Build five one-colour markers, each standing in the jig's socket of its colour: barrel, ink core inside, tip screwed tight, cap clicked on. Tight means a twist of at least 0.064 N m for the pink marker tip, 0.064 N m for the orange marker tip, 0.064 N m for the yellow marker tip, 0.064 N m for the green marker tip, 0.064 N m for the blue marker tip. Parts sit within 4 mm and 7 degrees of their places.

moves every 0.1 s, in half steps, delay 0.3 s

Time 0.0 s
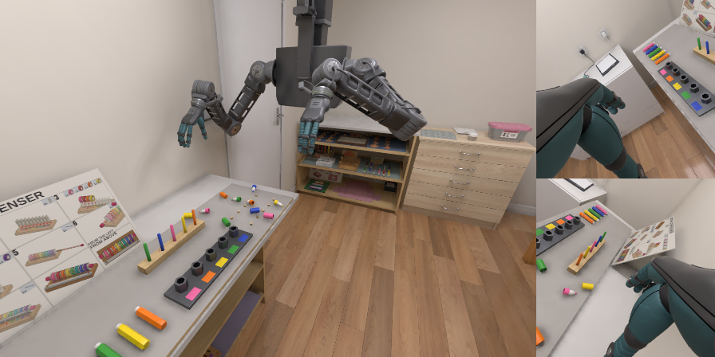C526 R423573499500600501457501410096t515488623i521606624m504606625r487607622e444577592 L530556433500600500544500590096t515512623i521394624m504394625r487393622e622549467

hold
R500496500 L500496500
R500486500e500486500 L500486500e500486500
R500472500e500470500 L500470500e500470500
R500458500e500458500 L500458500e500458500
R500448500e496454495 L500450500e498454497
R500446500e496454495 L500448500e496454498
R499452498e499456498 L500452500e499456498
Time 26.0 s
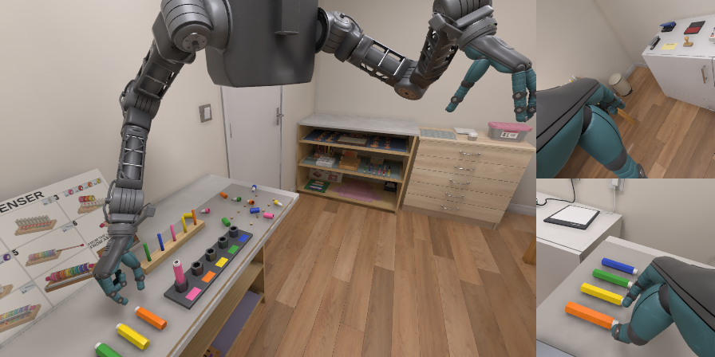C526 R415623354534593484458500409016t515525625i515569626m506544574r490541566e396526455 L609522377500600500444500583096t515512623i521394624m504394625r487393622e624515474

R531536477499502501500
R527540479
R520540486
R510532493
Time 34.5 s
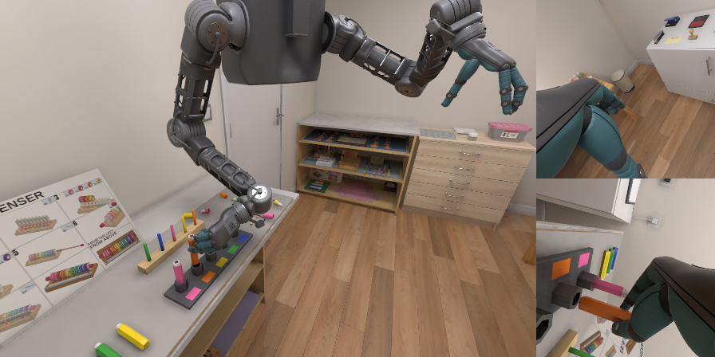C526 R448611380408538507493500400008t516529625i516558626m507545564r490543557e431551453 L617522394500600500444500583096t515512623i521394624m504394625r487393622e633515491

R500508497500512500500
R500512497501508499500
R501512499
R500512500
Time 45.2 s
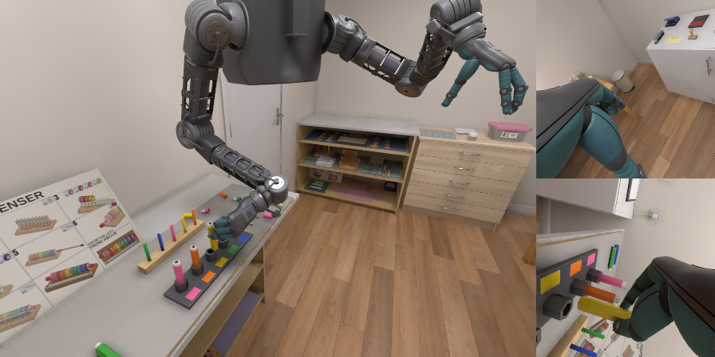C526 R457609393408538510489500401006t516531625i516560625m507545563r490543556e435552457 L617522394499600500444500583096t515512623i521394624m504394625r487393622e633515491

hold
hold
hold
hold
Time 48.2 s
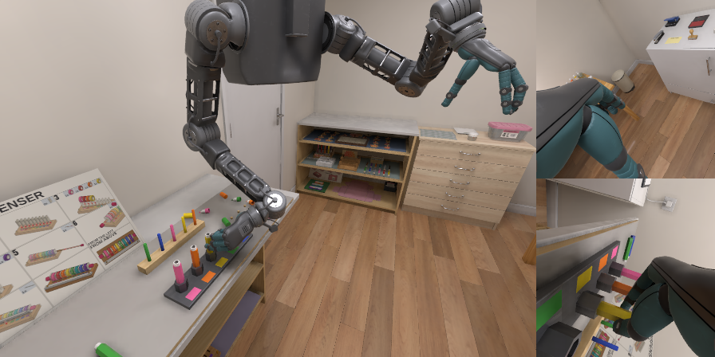C526 R455620394409536520480503402006t516531625i516560626m507545564r490543557e442554455 L617522394500600500444500583096t515512623i521394624m504394625r487393622e633515491

R501494499t501493500i500508500m500500502r500499502
R510482496t500496500m500498504r500499505
R515462490499500496500i500504500m500499503r500498506
R518442481497502489500m499499507r500498506
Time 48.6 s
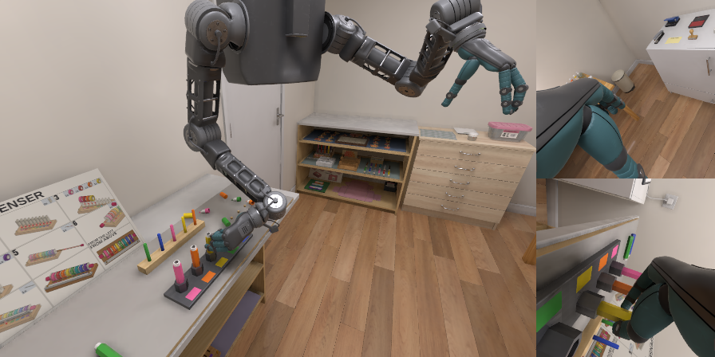C526 R455620394409536523477503403012t515527625i515563625m507545564r490543557e443554455 L617522394500600500444500583096t515512623i521394624m504394625r487393622e633515491

R504422470496504482500m499500506r500499504
R487408459493504470500t500501500m500500503r500500503
R464408451490506462500m500500502
R449416444487506456500m500501502r500500501e441476512
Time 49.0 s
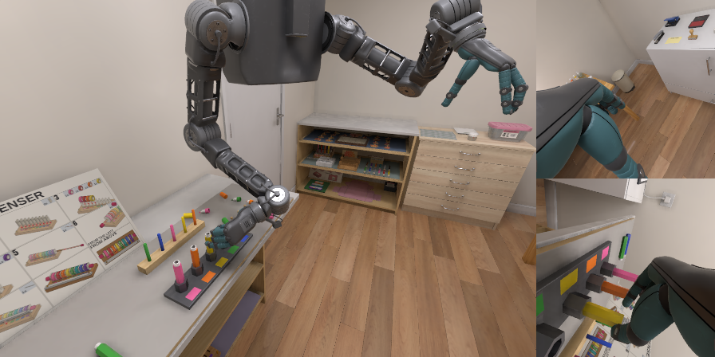C526 R458611391412541523476503403017t516524625i515569625m506543570r490540564e441554456 L617522394499600500444500583096t515512623i521394624m504394625r487393622e633515491

R440428438485506455500e444474512
R436440437484506451500e451472516
R433456437483508449500e456472519
R429468436481508448500e453470513
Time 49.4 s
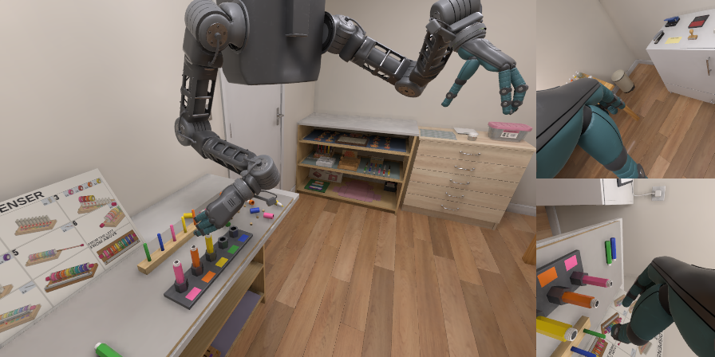C526 R451594381428565522473503404016t516525625i515569625m506543573r490540566e429549459 L617522394499600500444500583096t515512623i521394624m504394625r487393622e633515491

R426480433481508448500e455470512
R429490433480508446500e459470510
R429504433478508448500e469476509
R427516434478506448500
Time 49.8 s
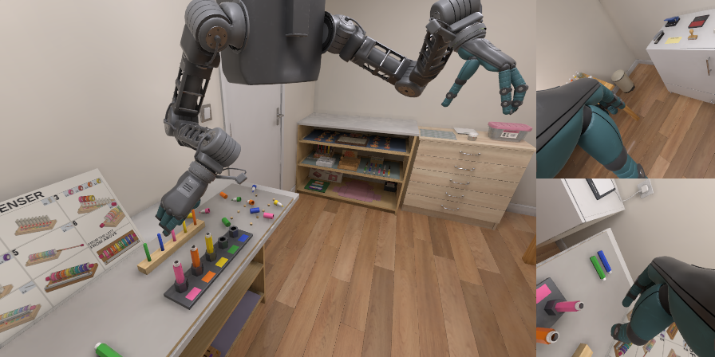C526 R438586367457589516468502405017t516525625i515569625m506544574r490540566e420543462 L617522394499600500444500583096t515512623i521394624m504394625r487393622e633514491

R427532434478506451500
R429550436480506455500
R434568438481506459500
R440586444484506465500
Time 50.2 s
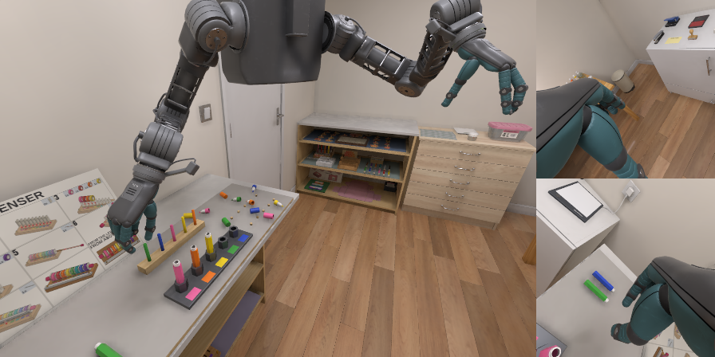C526 R424588353494600504464501407017t516525625i515569625m506544574r490540566e415539462 L617522394499600500444500583096t515512623i521394624m504394625r487393622e633514491

R447594451487504470500
R457596458488502477500
R464586468491502483500
R476578476494502486500
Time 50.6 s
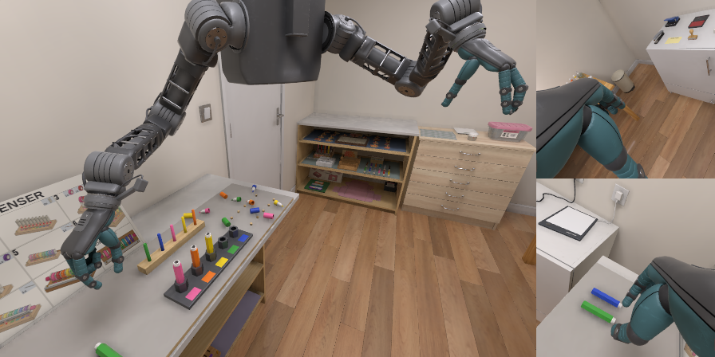C526 R412602340521597491460500408017t516525625i515569625m506544574r490540566e412540454 L617522394499600500444500583096t515512623i521394624m504394625r487393622e633514491

R483562483496502490500
R490546490
R497528497
R500514500
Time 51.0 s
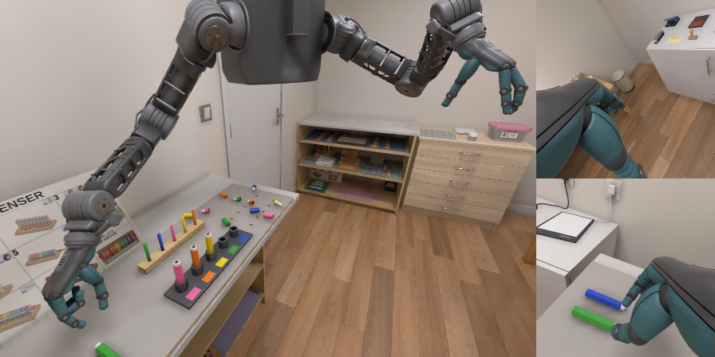C526 R406618333533593485459500409017t516525625i515569625m506544574r490540566e410540444 L617522394500600500444500583096t515512623i521394624m504394625r487393622e633514491

R500504500500500500500
hold
hold
R507508496
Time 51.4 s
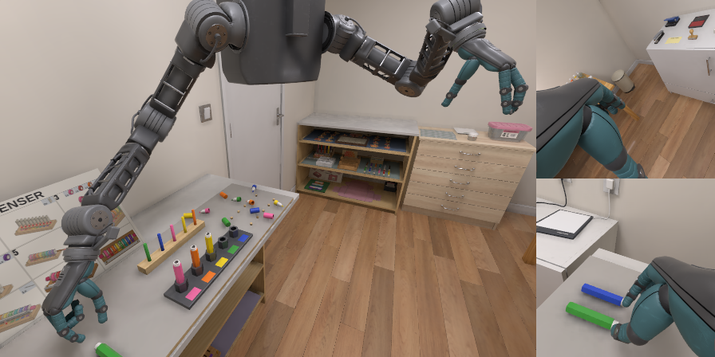C526 R405623332534593485458500409017t516525625i515569625m506544574r490540566e411540442 L617522394500600500444500583096t515512623i521394624m504394625r487393622e633514491

R517516489
R528528480500502500500
R532536476
R528540480500502500500
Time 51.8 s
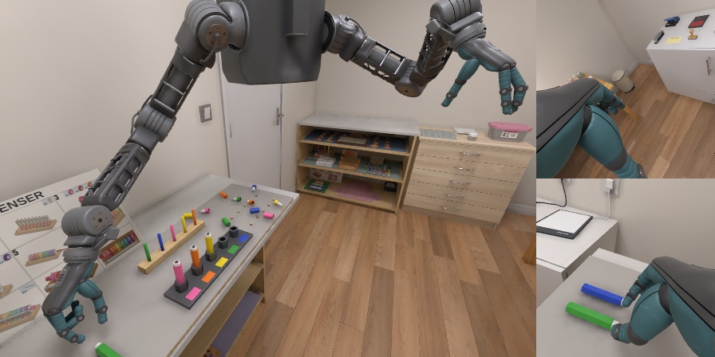C526 R405624332534593485458500409017t516525625i515569625m506544574r490540566e412541441 L617522394499600500444500583096t515512623i521394624m504394625r487393622e633514491

R517538486
R507532493
R503522497
R500512500
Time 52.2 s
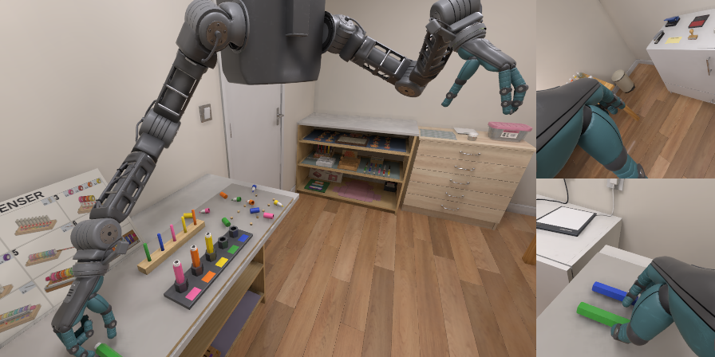C526 R411631327534593484457500410017t516525625i515569625m506544574r490540566e417545435 L617522394500600500444500583096t515512623i521394624m504394625r487393622e633514491

hold
Rt499500500
hold
Rt499506499i500496500
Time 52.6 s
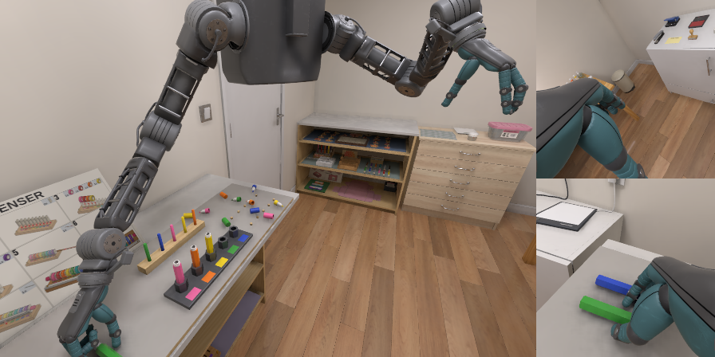C526 R412635327534593484457500410017t516525625i515569625m506544574r490540566e418545433 L617522394500600500444500583096t515512623i521394624m504394625r487393622e633514491

Rt499506500
Ri500495500
Rt499506500i500495500
Rt499507499i500495500
Rt499508499i500495500
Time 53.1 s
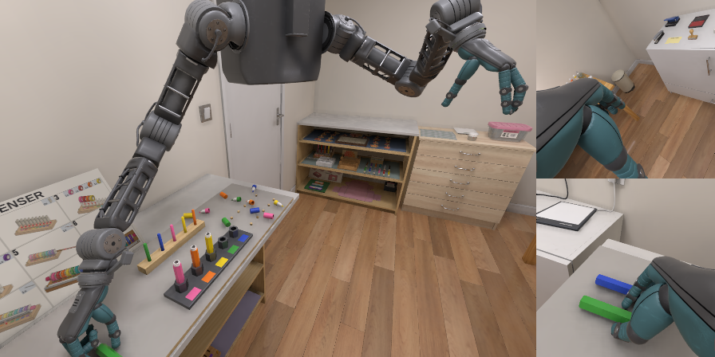C526 R412635327534593484457500410013t516526625i515565625m506544574r490540566e418545433 L617522394500600500444500583096t515512623i521394624m504394625r487393622e633514491

Rt499508499i501495500
Rt499509497i501495498
Rt500515495i502490496m500500497r500500497
Rt500519494i502485494
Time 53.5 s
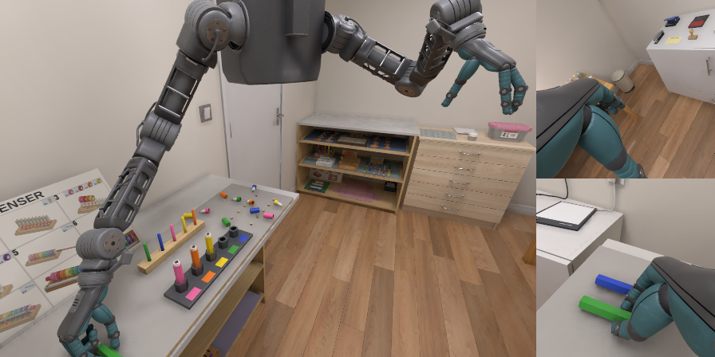C526 R412635327534593484457500410009t516528626i515561626m506544574r490540566e418545433 L617522394500600500444500583096t515512623i521394624m504394625r487393622e633514491

R500498500m500500497r500500497
R501482499m500500497r500500497
R506464503500500503500t501514496i502487496m500500497
R524444512504498510500t501509498i501492498m500500497r500500497
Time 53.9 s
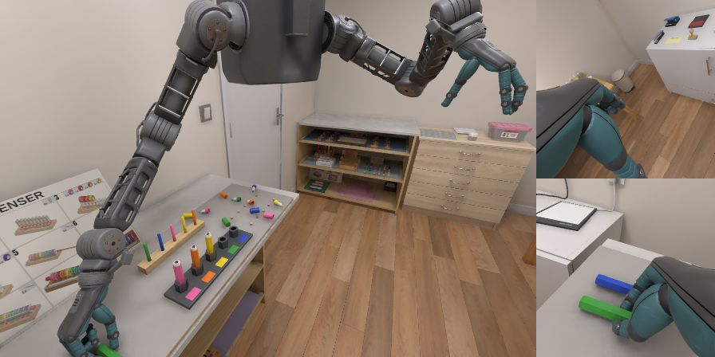C526 R412635327534593484457500410007t516531625i515561625m506544571r490540563e418545433 L617522394500600500444500583096t515512623i521394624m504394625r487393622e633514491

R544438526510496521500t502507498i501494498m500500497r500501497
R567446543514494534500t502508498i501493498m500500497
R583458556517492542500t502510497i501491497m500500497r500501498e551522559
R594470564520492548500t502512497i502490497m500500497r500501498e524506546
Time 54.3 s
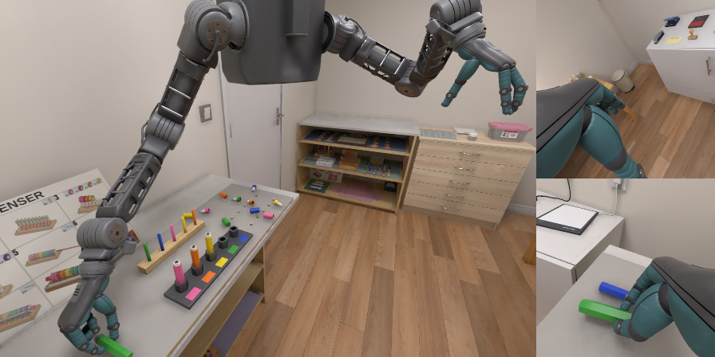C526 R416625330527595488459500409007t515531625i516560625m506544568r490541559e421547442 L617522394499600500444500583096t515512623i521394624m504394625r487393622e633514491

R591476567520490551500t502513496i502488496m500500497e493494527
R588480570520490551500t501515496i502487496m500501498r500501498e493494516
R587482574520490551500t501516495i502485495e503500506
R586482576517490551500e510504496
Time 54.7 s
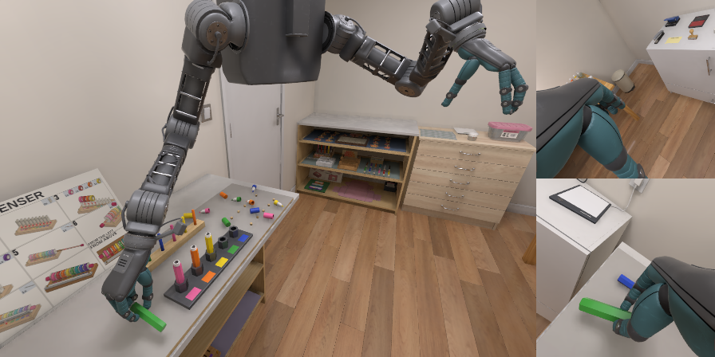C526 R433618342496600501464500407006t516531624i516560625m507544564r490542557e427549452 L617522394500600500444500583096t515512623i521394624m504394625r487393622e633514491

R581484577517490551500t502515495e518510493
R579484580517490554500e538518498
R579484583517490554500e558522509
R573486588516490552500
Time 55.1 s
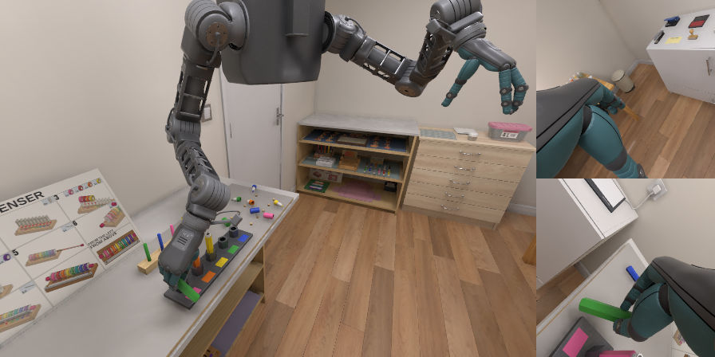C526 R448614358460591512470499405006t515531624i516560625m507545563r490543556e428550452 L617522394500600500444500583096t515512623i521394624m504394625r487393622e633514491

R565484594515490551500
R555484598512492548500
R545486606510492547500
R525492609509494542500
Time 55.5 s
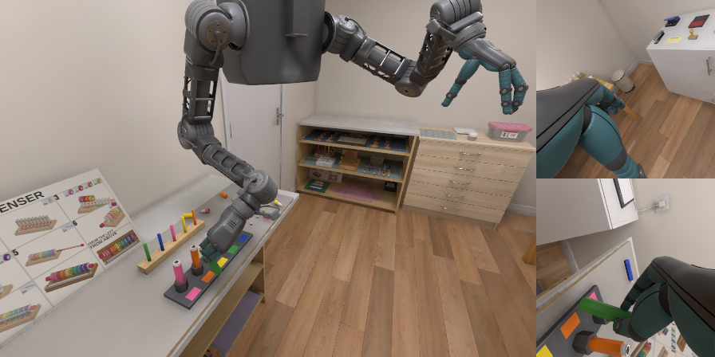C526 R462610376429569516478500403006t516531624i516560625m507545563r490543556e439553455 L617522394500600500444500583096t515512623i521394624m504394625r487393622e633515491

R505498603507494535500
R482510584506496525500
R468520564504498516500t502513497i502488496
R465522541503500508500t502508498i501492498
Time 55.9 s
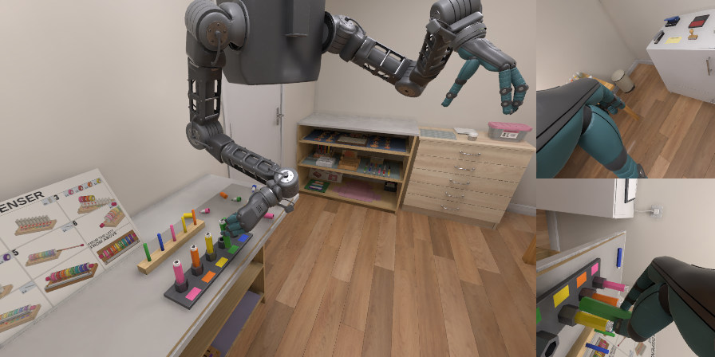C526 R468607398412544515483499401006t516531624i516560625m507545563r490543556e443553461 L617522394500600500444500583096t515512623i521394624m504394625r487393622e633515491

R473518524t502507498i501494498
R486510509t501507498m500499501r500500501
hold
R499500499
